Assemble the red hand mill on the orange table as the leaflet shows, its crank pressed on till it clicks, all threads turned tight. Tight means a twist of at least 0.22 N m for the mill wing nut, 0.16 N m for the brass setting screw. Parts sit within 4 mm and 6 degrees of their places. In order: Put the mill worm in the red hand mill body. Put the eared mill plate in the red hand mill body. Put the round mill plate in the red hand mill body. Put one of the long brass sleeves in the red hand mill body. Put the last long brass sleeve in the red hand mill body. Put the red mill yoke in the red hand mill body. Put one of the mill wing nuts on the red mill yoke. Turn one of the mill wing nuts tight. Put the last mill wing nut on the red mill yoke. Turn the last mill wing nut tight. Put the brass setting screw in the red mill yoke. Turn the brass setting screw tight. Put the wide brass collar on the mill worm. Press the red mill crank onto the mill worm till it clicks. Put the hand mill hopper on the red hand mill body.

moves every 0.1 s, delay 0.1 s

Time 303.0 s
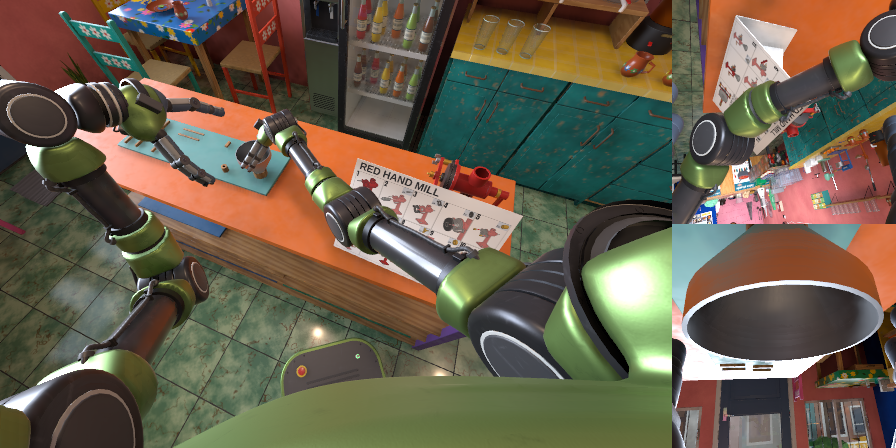C560 R431664419436576509486500401126t500425646i512574647m488574646e510617323 L439592351560578519508471595126t500575645i512426647m488426646e418632291

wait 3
R502499499
hold
hold
Rt500505500i500495500m500495500
hold
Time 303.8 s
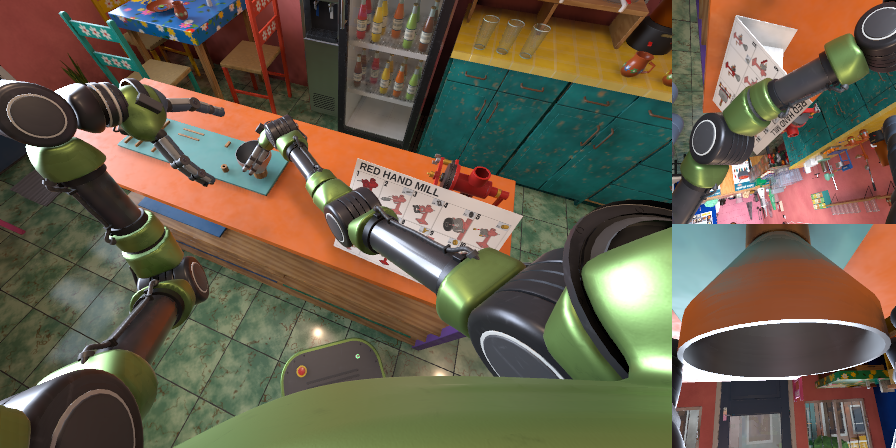C560 R431667419436576509486500401126t500425646i512574647m488574647e510617323 L439592351560578519508471595126t500575645i512426647m488426646e418632291

Ri500495500m500495500
Rt500498500i500496500m500495500
Ri500496500m500495500
Rt500498500i500496500m500496500
Ri500496500m500496500
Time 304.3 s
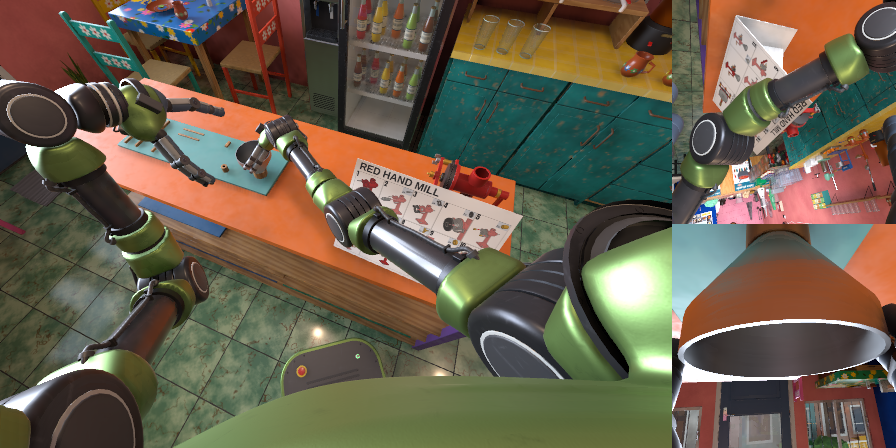C560 R431667419436576509486500401120t500427646i512564647m488564647e510617323 L439592351560578519508471595126t500575645i512426647m488426646e418632291

Ri500496500m500501500
Rt500504502i500498501m500497501
Rt500514504i500491502m500489502
Rt500523506i500483503m500482503
Rt500523504i500480502m500480502
Ri500479502m500479502
hold
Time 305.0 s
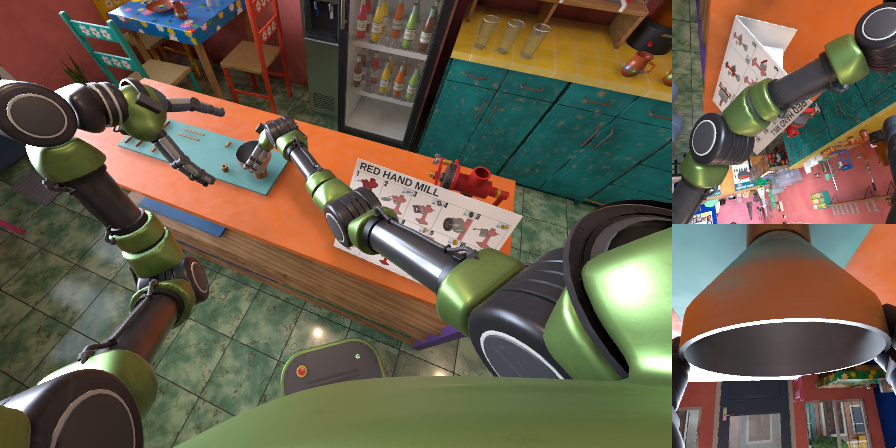C560 R431667419436576510486501401113t500433647i512563647m488564647e510617323 L439592351560578519508471595126t500575645i512426647m488426646e418632291

hold
hold
hold
R501500499
R501498499
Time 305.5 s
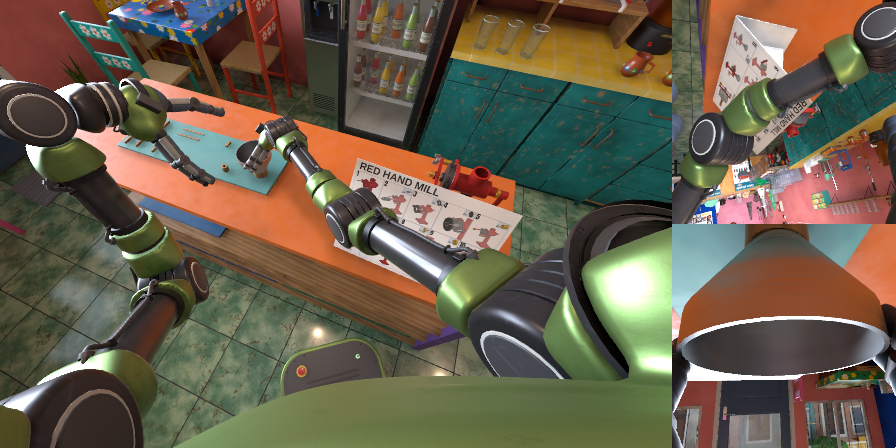C560 R431666419436576510486502401112t500433647i512563647m488563647e510617323 L439592351560578519508471595126t500575645i512426647m488426646e418632291

R501489498
R502477498498500500500
R509464497497501497500
R519457495494502492500
R536453491491503487500
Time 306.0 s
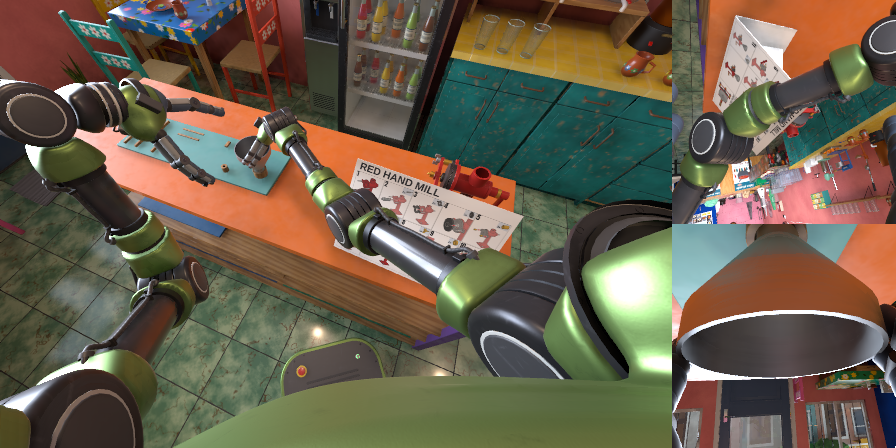C560 R433658418439579508485499401112t500433647i512562647m488562647e511618322 L439592350560578519508471595126t500575645i512426647m488426646e418632291

R551451489487504483500
R562449487486504484500
R566447486487503487500
R568447486489502491500
R570447487491501494500
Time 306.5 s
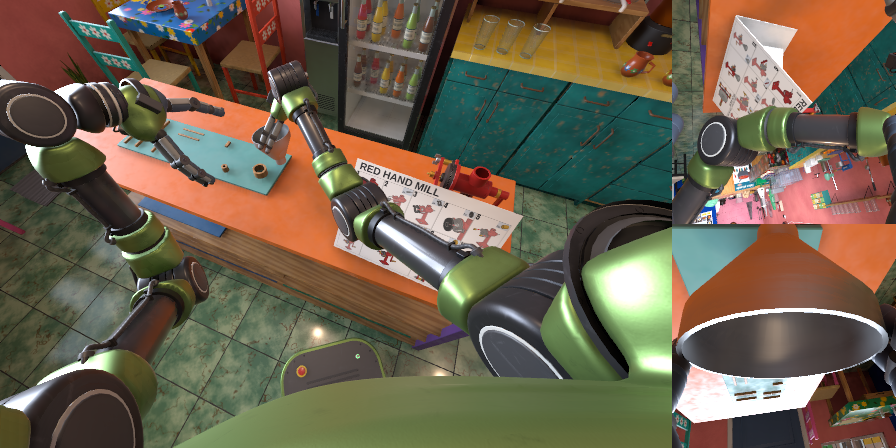C560 R457637413456590496478485404112t500433647i512562647m488562647e515616326 L439592350560578519508471595126t500575645i512426647m488426646e418632291

R572450489494501498500
R574453490496501500500
R577458491498502502500
R579462492500502503500
R581467491502503504500
